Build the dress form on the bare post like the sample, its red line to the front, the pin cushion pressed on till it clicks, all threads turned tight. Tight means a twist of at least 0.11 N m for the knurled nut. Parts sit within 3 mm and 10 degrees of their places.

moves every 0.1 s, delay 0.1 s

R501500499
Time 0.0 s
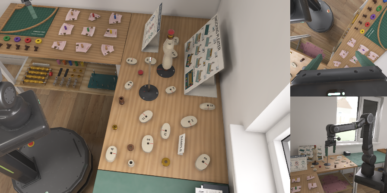C557 R365677489500600500450500587110e349592402

R507504495501504499500
R518511489501510498500
R531519482502516496500
R542525477502521494500
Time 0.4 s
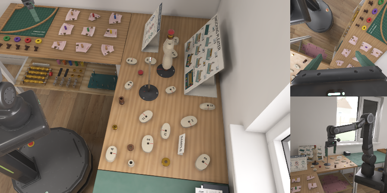C557 R370680486502600501459500591110e349592401

R548529473502525494500
R551531471502526493460
R552532469501527492460
R552533469500527492461
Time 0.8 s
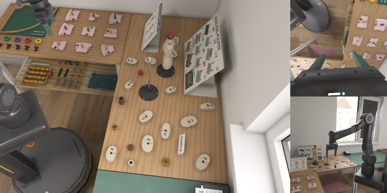C557 R391694475512599501496500600079e352592399

R552533469499527492500
R551533468498527491500
R551533468497527491500
R551533468496527492500
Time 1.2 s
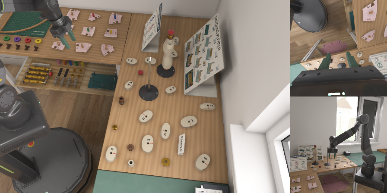C557 R414708461522597492536500593050e359594405

R551533468495526492500
R550533468495526492500
R549533468494526493500
R549533467493526493500
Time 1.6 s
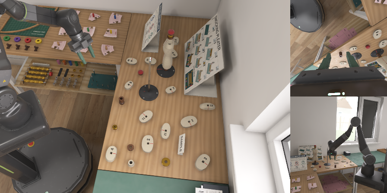C557 R435723447525593475570501572050e373600417

R549532467492526493500
R548531466491527494500
R547531465489528495500
R546530464488529495500
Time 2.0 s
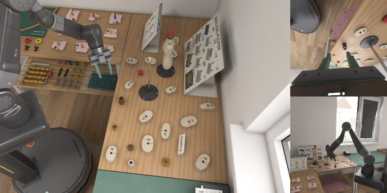C557 R456737432518587454592501538050e394613428

R538528468489527496500
R529526473490522498500
R517523481493514499500
R507522488497506499500
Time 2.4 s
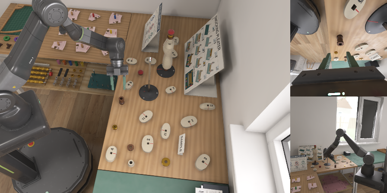C557 R472749419501578437600501502050e415632432

R501515494
hold
hold
hold
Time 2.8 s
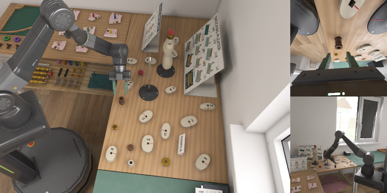C557 R472755417500577436600500500050e420638432

hold
hold
R499499499
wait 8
R501508498
R502517496
R501520495
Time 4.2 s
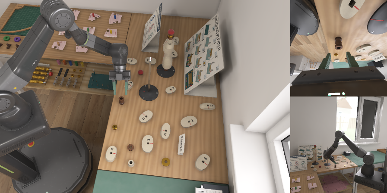C557 R473756417500577436600500500050e421639433

R500518495
R500513496
R499508497
R499503498500500500500
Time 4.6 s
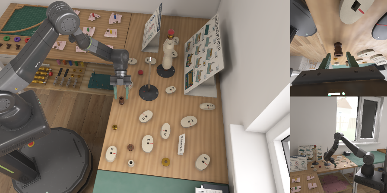C557 R473764415500577436600500500050e424644434

hold
hold
R500499500500500500467
hold
hold
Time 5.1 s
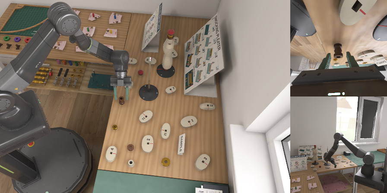C557 R473765415500577436600500500050e424645434

hold
hold
hold
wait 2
R500486500
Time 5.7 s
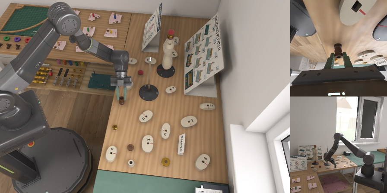C557 R473765415500577436600500500027e425645434

R501470501500499500500
R507456503500498500500
R514449506499497500500
R521445509499495500500
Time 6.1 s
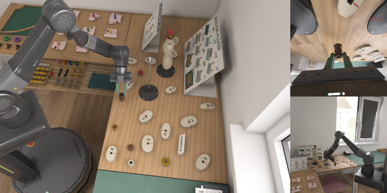C557 R475753416501577436600500501027e421637431

R525443511499494500500
R527442512499493500500
R528443512499493500500
R528443511499492499500
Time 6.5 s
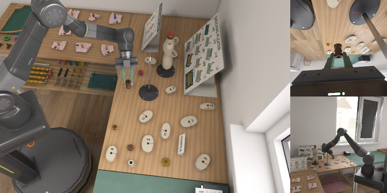C557 R485729421506576435599501510027e416629427

R528443511499491499500
R527442511499491499500
R527444511499491500500
R526451511500491500500
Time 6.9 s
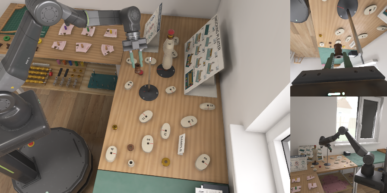C557 R498704426515575436597500523027e413625425

R524461511501492500500
R522475510501492500500
R519488509501492500500
R511496506
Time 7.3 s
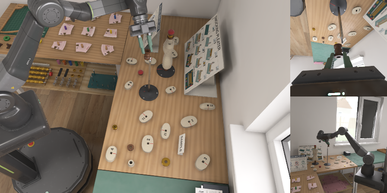C557 R509687431522576439594500535027e415627425

hold
R499499500
hold
hold
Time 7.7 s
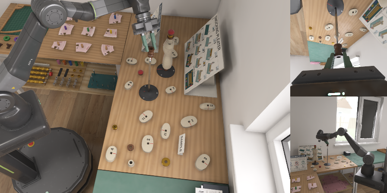C557 R512686432525576440592500539027e417629426

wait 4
R499503498
R498506498
R498509499
R499512499
